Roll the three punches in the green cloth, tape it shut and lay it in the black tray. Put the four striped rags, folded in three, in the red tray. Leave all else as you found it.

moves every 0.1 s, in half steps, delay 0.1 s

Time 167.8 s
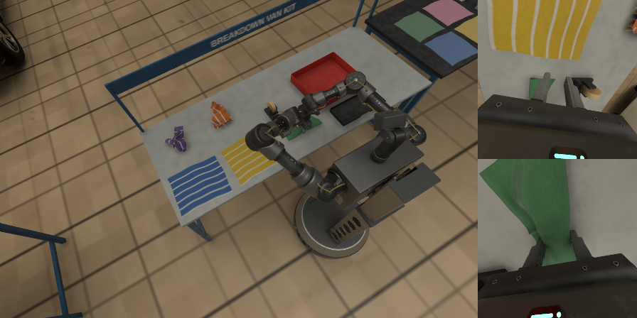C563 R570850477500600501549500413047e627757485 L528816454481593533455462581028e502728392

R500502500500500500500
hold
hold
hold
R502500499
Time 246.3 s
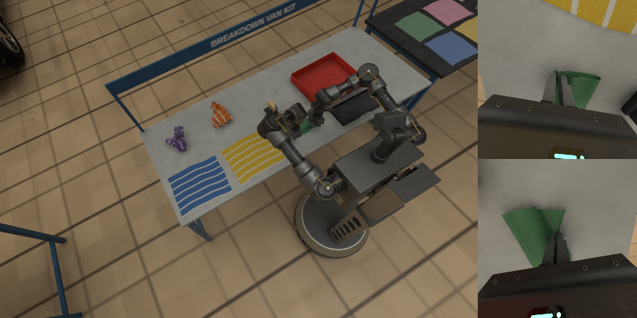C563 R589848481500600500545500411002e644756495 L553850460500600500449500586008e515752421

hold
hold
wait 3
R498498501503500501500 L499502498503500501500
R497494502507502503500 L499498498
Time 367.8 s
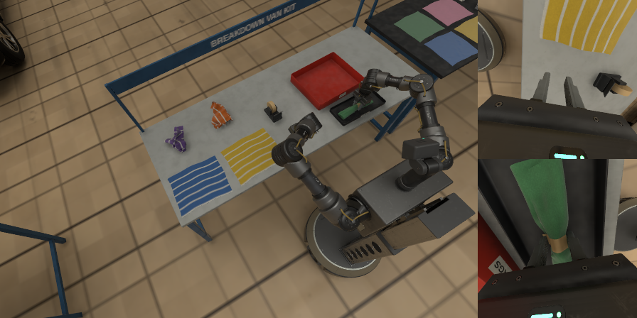C563 R665848515500600501548501412037e706757472 L550818439487597523452474584029e529731374

hold
R502500499500500500495
hold
R500500500500500500495
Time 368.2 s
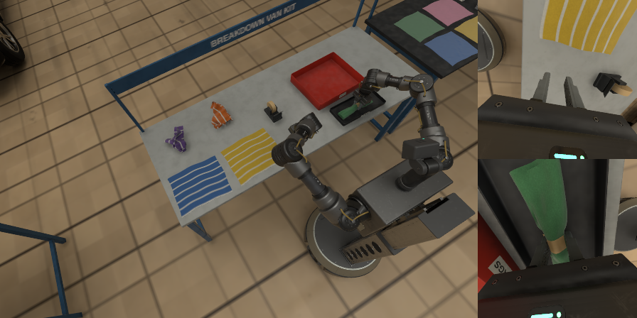C563 R665848515500600501548501412030e706757472 L550818439487597523452474584029e529731374

hold
R501500497500500500495
hold
hold
R500500500
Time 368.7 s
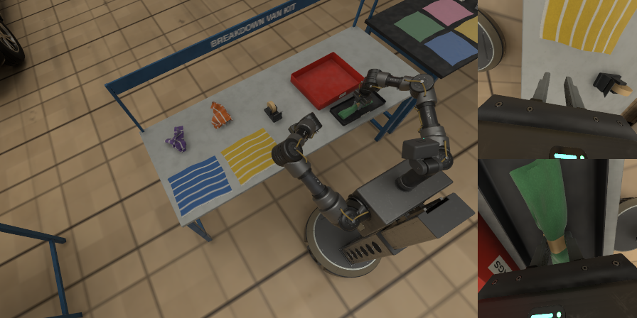C563 R665848515500600501548501412030e706757472 L550818439487597523452474584029e529731374

hold
hold
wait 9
R500502500
hold
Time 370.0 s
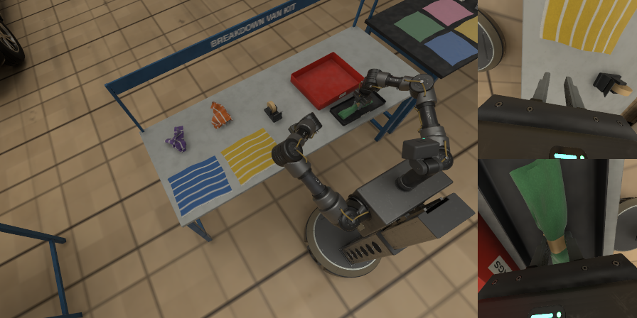C563 R665848515500600501548501412030e706757472 L550818439487597523452474584029e529731374

hold
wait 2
R500502500500500500530
hold
hold
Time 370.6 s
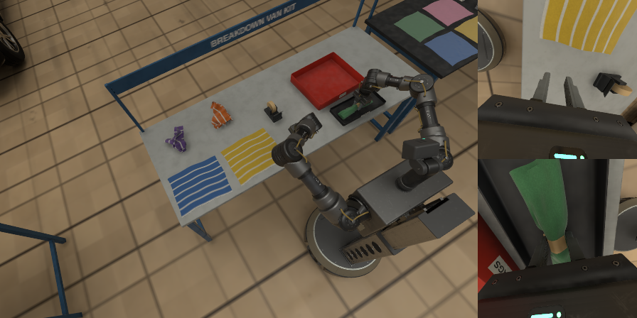C563 R665848515500600501548501412040e706757472 L550818439487597523452474584029e529731374

hold
hold
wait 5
R500496500
R500492500
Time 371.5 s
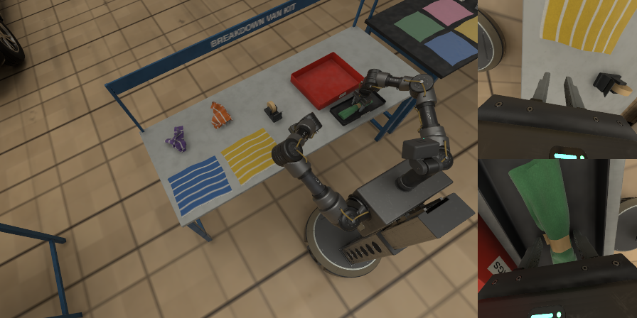C563 R665848515500600501548501412060e706757472 L550818439487597523452474584029e529731374

R500486500
R501482497
R501480497499500498500
R499480498
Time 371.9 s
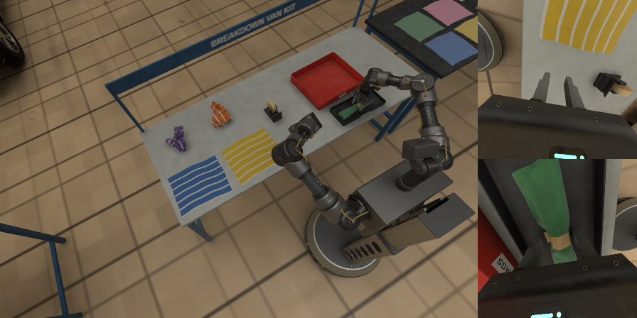C563 R665846515499600501548501412060e706756472 L550818439487597523452474584029e529731374

R498476501
R497474499498500501500
R496474498
R493474497
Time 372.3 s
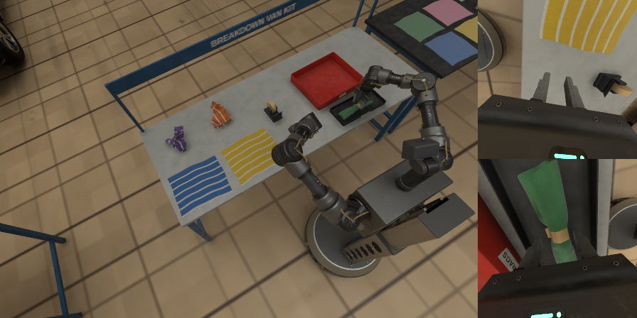C563 R665841514500600500548500412060e705753471 L550818439487597523452474584029e529731374

R489470498
R487468494
R488474496
R491480497
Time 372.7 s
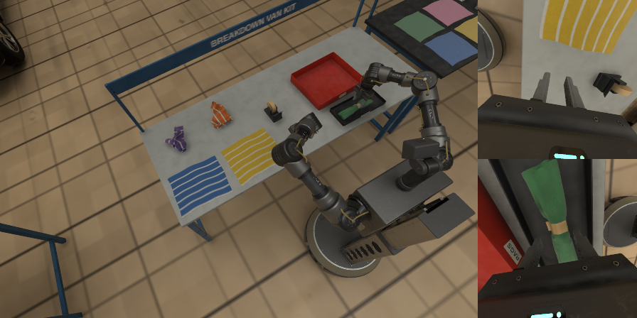C563 R663835514500600500548500412060e704750470 L550818439487597523452474584029e529731374

R494490499
hold
hold
hold
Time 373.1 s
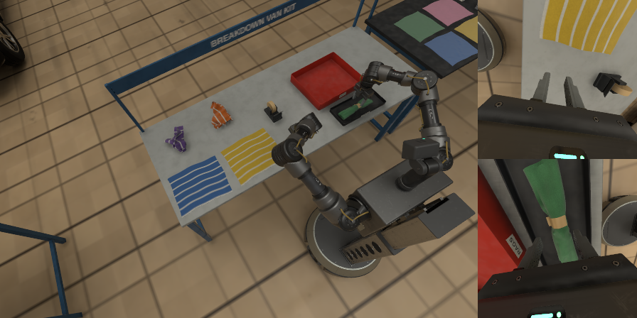C563 R661832513500600500548500412060e703749470 L550818439487597523452474584029e529731374

R499506498
R497514495
R496524493
R496530493502500499500
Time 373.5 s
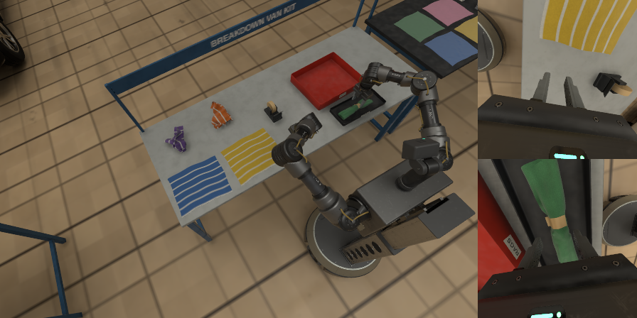C563 R661834513500600500548500412060e703749470 L550818439487597523452474584029e529731374

R496530493
R497526495
R498522497
R499522498
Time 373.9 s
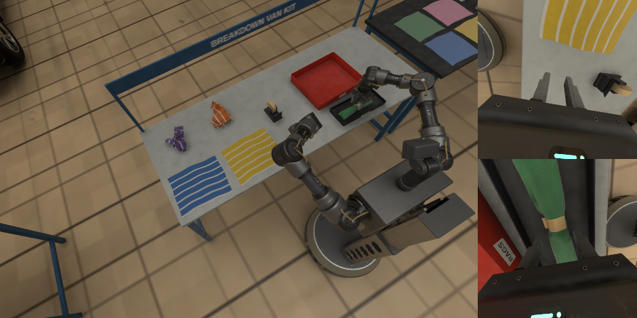C563 R660840512500600500548500412060e703753471 L550818439487597523452474584029e529731374

R500522500
R500520500
R499518498
R499516498
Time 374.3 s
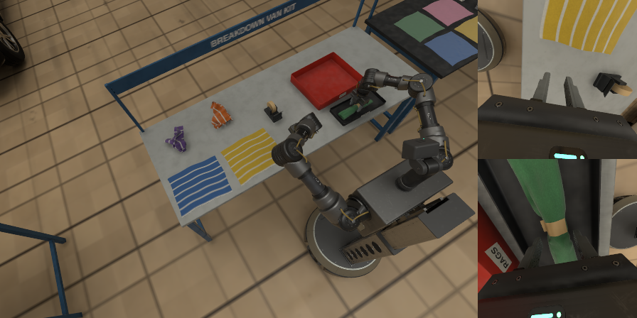C563 R660845512500600500548500412060e703756472 L550818439487597523452474584029e529731374

R500514500
R500510500
R500508500
hold
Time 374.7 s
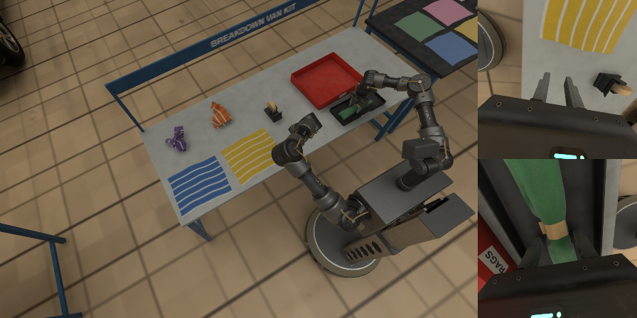C563 R660848512500600500548500412060e703758472 L550818439487597523452474584029e529731374

R500502500
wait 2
R500500500500500500460
R500500500500500500460
R500500500500500500460
hold
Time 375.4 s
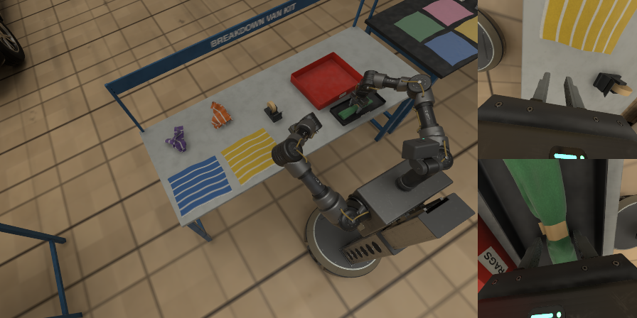C563 R660848512500600500548500412059e703758472 L550818439487597523452474584029e529731374

R499498498500500500460
R499498498500500500490
R500500500500500500490
R500498500500500500490
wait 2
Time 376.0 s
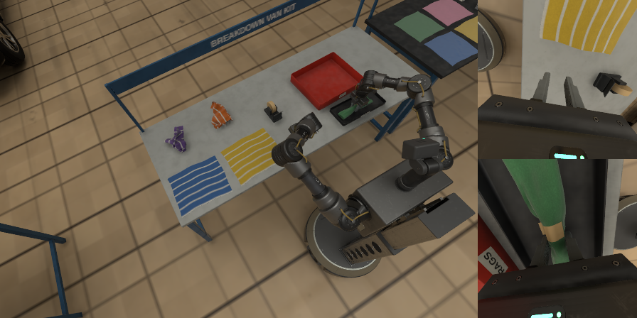C563 R660848512500600500548500412030e703758472 L550818439487597523452474584029e529731374

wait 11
R498496501
R497496502501500502500
R496494505
R496494505
R496494505
